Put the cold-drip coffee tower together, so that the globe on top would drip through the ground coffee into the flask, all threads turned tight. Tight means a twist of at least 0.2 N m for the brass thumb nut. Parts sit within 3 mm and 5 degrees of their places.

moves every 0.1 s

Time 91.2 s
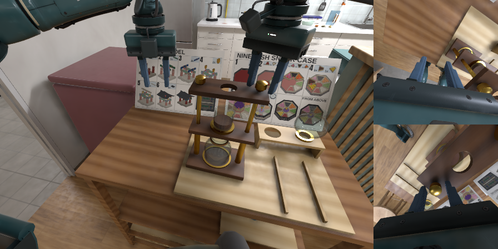C540 R544548340500600501430500572043e590507283 L479554356500600499600500501043e418514315

R500500500500445500500
R500500500500445499500e500505502
R500500500500445499500
R500500500500445500500
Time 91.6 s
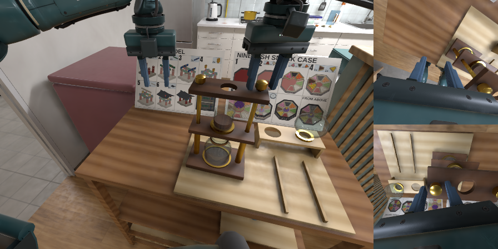C540 R544547340501600501401501488043e590510284 L479553356500600499600500501043e418514315

R500500500500457500500
R500500500500479500500
R500500500500494500500
R500500500
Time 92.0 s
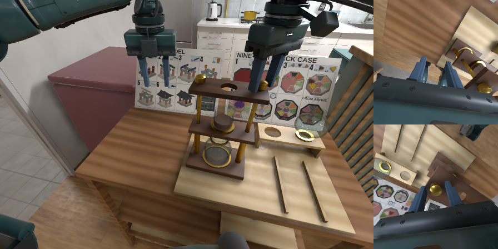C540 R544548340500600501413501450043e591512284 L479553356500600499600500501043e418514315

hold
hold
R500500501499500499500
R500500501499500499460
R500500500499500500460
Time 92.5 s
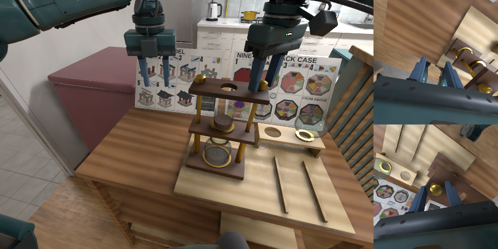C540 R544548340501600500413501450042e590512285 L479553356500600499600500501043e418514315

R500500500500500500462
hold
hold
hold
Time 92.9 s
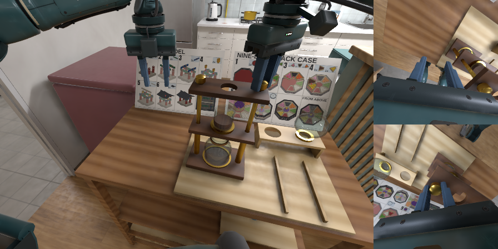C540 R544548340501600500413500450025e590512285 L479553356500600499600500501043e418514315

R500500500500514500500
R500501500500538500500e500493497
R500501500500554500500
R500501500500559500500
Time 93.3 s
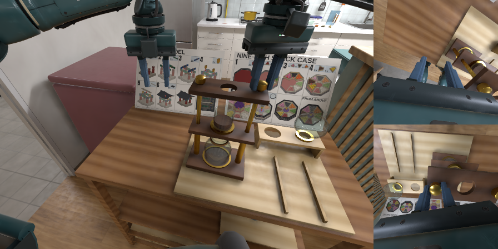C540 R544548340501600500400500495025e590510284 L479554356500600499600500501043e418514315

R500501500500560500500
R500501500501560499500
R500501500500560499500e497489495
R499501500500560500500
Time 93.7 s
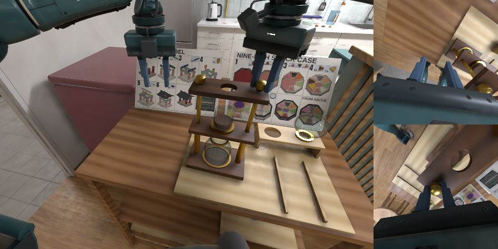C540 R544548340501600500442500582025e589506282 L479554356500600499600500501043e418514315

R499501500500560500500
R499501501500560500500
R499501501500560499500
R499501501500560499500e495489495
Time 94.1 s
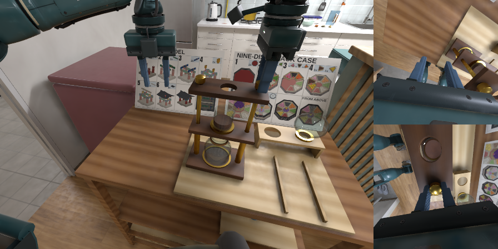C540 R544548340501600500528500596025e588503281 L479553356500600499600500501043e418514315

R499501501501560500500
R499501502501561500500
R499501502500561500500
R499501502501560499500e493489495
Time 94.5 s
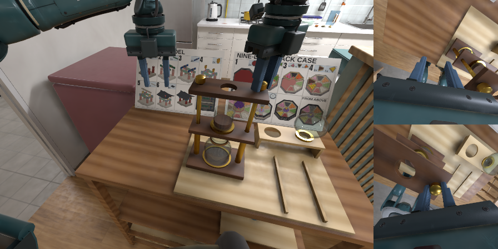C540 R544548340500600500593500538025e586499279 L479553356500600499600500501043e418514315

R499501502501560499500
R500501502500560499500
R500501502500560499500e490488494
R500501501500560499500
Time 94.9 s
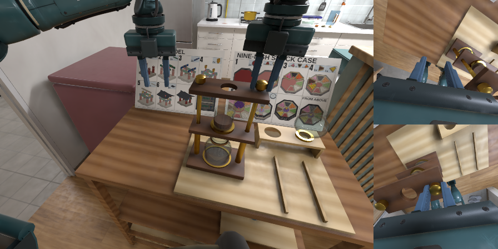C540 R544548340500600500592500462025e583494277 L479553356500600499600500501043e418514315

R500501501500560499500
R501501501500560499500
R501501501500561499500
R501501501500561499500e495496499
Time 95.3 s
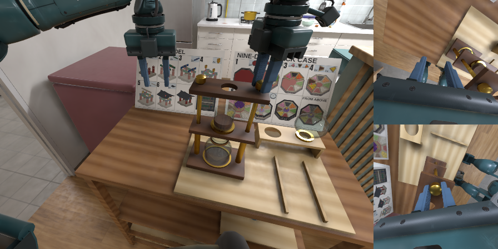C540 R543548340500600500517500401025e579489274 L479553356500600499600500501043e418514315

R501501501500560499500e498500501
R501501501500560499500
R501501500500547499500
R501501500500523500500
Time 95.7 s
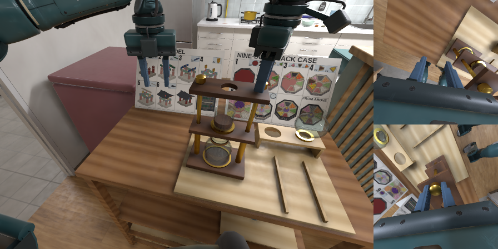C540 R544548340500600500445501416025e577488273 L479553356500600499600500501043e418514315

R501501500500506500511
hold
hold
hold
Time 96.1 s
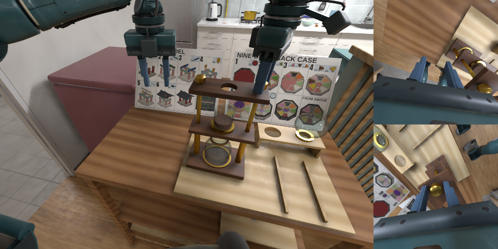C540 R544548340501600500444501417036e577487273 L479553356500600499600500501043e418514315

R500500500499486500500
R500500500499462500500
R500500500500446500500
R500500500500441500500
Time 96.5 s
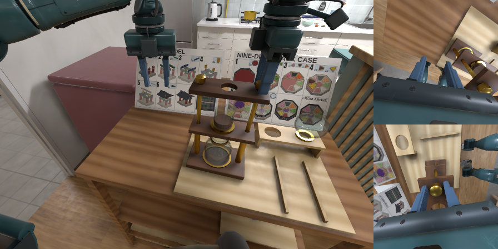C540 R544548340501600500499500400036e580490275 L479553356500600499600500501043e418514315

R500500500500440500500
R500500500500440500500
R500500500500440500500e507509505
R500500500500440501500
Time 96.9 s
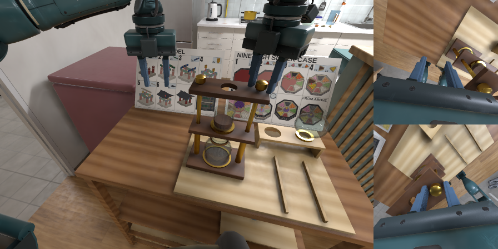C540 R544548340501600500577499437036e584495277 L479553356500600499600500501043e418514315

R500500500500440500500
R500501500500440500500
R499500500499440500500e503509505
R500500500499440500500
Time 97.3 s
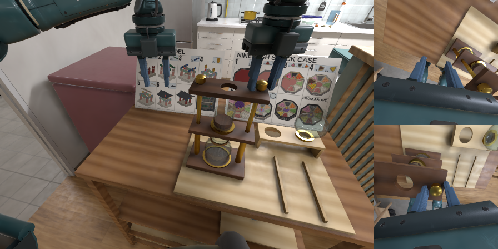C540 R543548340501600500598499520036e587500279 L479553356500600499600500501043e418514315

R500500500500439500500
R500500500500440501500
R500500500500440500500
R500500500500440500500e502507503
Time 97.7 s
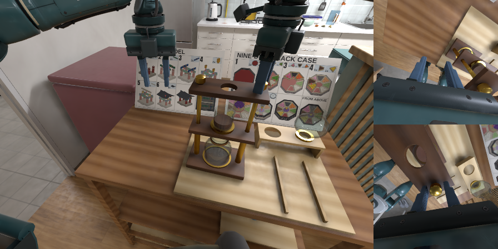C540 R544548340501600500545499589036e589504281 L479553356500600499600500501043e418514315

R500500500500440500500
R500500500499440500500
R500501500499440500500
R500500500500440500500e501505503
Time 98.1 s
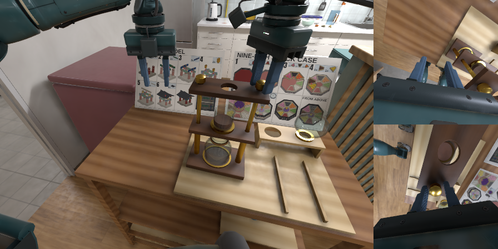C540 R544548340501600500458501591036e589508283 L479553356500600499600500501043e418514315

R500500500500440500500
R500499500500440500500
R500501500499440500500
R500501500499440500500
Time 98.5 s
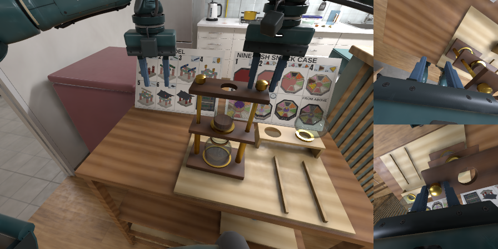C540 R544548340501600500403501524036e590511284 L479553356500600499600500501043e418514315

R500500500500440500500e500505503
R500499500500440500500
R500500500500453500500
R500501500500477500500
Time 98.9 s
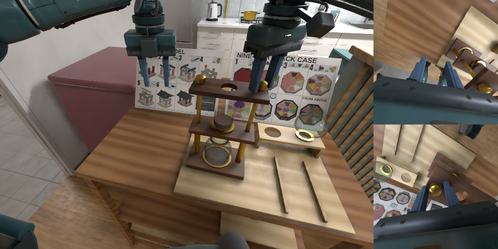C540 R544548340501600500412501452036e590514285 L479553356500600499600500501043e418514315

R500500500500494500500
hold
hold
hold
R500499501500500500464
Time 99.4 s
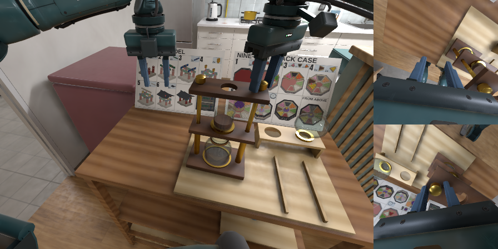C540 R544548340501600500413501450036e590514285 L479553356500600499600500501043e418514315

hold
hold
hold
R500500500500504500500
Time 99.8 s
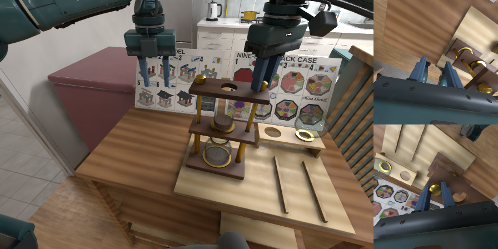C540 R544548340501600500413501450025e590514286 L479553356500600499600500501043e418514315

R500500500500525500500
R500500500500547500500
R500501500500558500500e500492496
R500501500500560500500
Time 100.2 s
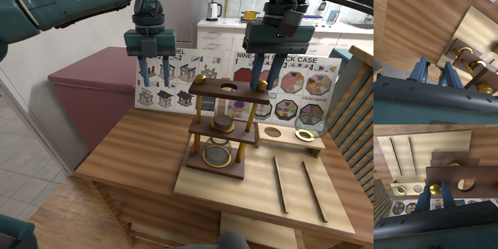C540 R544548341501600500401501517025e590512285 L479553356500600499600500501043e418514315

R500501500500560500500
R499501500500560500500
R499501500500560500500
R499501500500560500500e499491496
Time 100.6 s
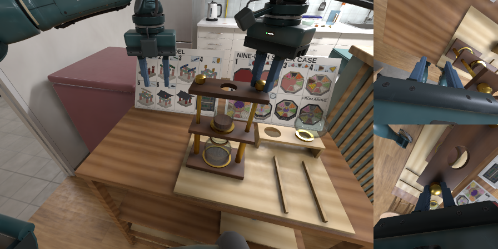C540 R544548340500600500442500582025e589509284 L479553356500600499600500501043e418514315

R499501500500560500500
R499501501500561500500
R499501501500561500500
R498501501500560500500
